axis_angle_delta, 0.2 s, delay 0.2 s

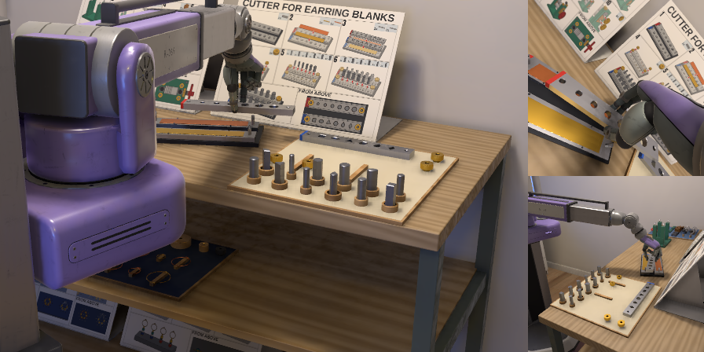R 722 400 82, 0 -2 -100, 84 55 -1, 28, tips 15 25 122, 24 68 123, 6 68 123, -8 29 65, -17 31 57. Base. Camera -544 -895 626, 67 64 -37, 69 -72 1

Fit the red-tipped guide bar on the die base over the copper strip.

position: -1.9 7.7 -0.3; rotation: 0.06 -0.03 1.00 4.9; gripper: 1.3; thumb: 0.3 3.0 -1.3; index: -0.2 -1.6 -0.4; middle: -0.1 -1.6 -0.6; ring: 0.0 0.0 -0.1; little: 0.1 0.0 0.1
